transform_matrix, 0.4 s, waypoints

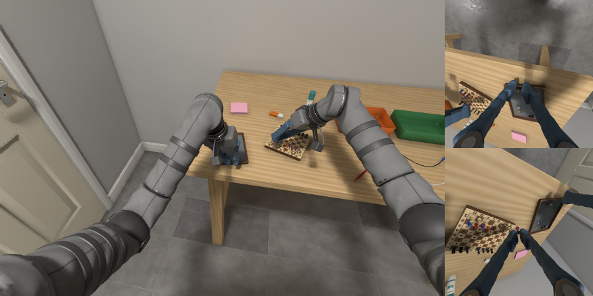R 712 -44 86, 24 52 -82, -52 78 35, 4. L 605 96 52, 24 -24 -94, 4 97 -24, 12. Camera 99 17 629, 68 15 -71, 21 -98 0
right matrix: -0.820 -0.520 0.239 0.712 -0.342 0.780 0.524 -0.044 -0.459 0.348 -0.818 0.086; gripper: 0.004
left matrix: -0.969 0.041 0.244 0.605 -0.020 0.969 -0.244 0.096 -0.246 -0.242 -0.939 0.052; gripper: 0.012

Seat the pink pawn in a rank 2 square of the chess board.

right matrix: -0.780 -0.458 0.427 0.754 -0.362 0.886 0.288 -0.075 -0.510 0.070 -0.857 0.068
left matrix: -0.971 -0.229 0.063 0.633 -0.233 0.971 -0.060 0.151 -0.047 -0.073 -0.996 0.048
